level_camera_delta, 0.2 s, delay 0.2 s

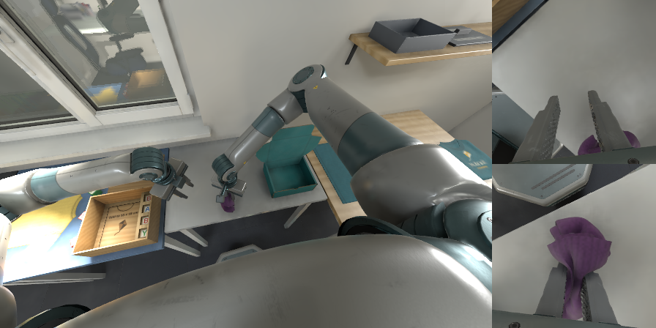R -64 707 284, 0 100 0, -93 0 37, 17. L -236 606 277, 6 98 16, 36 -17 92, 40. Base. Head -15 56. Camera 746, 0 83 56, 100 0 0

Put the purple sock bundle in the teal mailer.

R524419509502518502492 L500500500 B500500500
